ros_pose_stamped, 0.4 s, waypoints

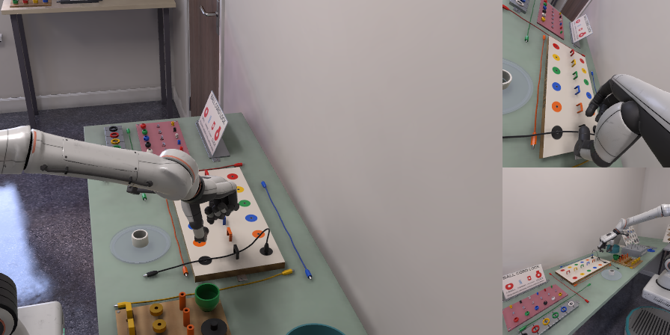R 553 145 120, 19 -3 -98, 53 84 8, 11, tips 24 44 154, 25 90 157, 9 62 105, -14 57 94, -30 56 84. Base. Camera 307 -947 1002, 25 81 -53, 96 -28 4
pose: {position: {x: 0.5526, y: 0.1454, z: 0.1198}, orientation: {x: 0.279, y: 0.956, z: 0.013, w: 0.094}}
gripper: {position: 0.0114}
thumb: {thumb_x: 0.0240, thumb_y: 0.0436, thumb_z: 0.1545}
index: {index_x: 0.0247, index_y: 0.0903, index_z: 0.1566}
middle: {middle_x: 0.0092, middle_y: 0.0622, middle_z: 0.1048}
ring: {ring_x: -0.0139, ring_y: 0.0571, ring_z: 0.0938}
little: {little_x: -0.0302, little_y: 0.0558, little_z: 0.0844}
base: {forward: 0.0000, left: 0.0000, turn_left: 0.000}

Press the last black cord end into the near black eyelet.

pose: {position: {x: 0.5130, y: 0.1404, z: 0.1139}, orientation: {x: 0.180, y: 0.983, z: 0.033, w: 0.001}}
gripper: {position: 0.0112}
thumb: {thumb_x: 0.0234, thumb_y: 0.0434, thumb_z: 0.1545}
index: {index_x: 0.0240, index_y: 0.0909, index_z: 0.1568}
middle: {middle_x: 0.0091, middle_y: 0.0623, middle_z: 0.1051}
ring: {ring_x: -0.0139, ring_y: 0.0570, ring_z: 0.0936}
little: {little_x: -0.0299, little_y: 0.0558, little_z: 0.0845}
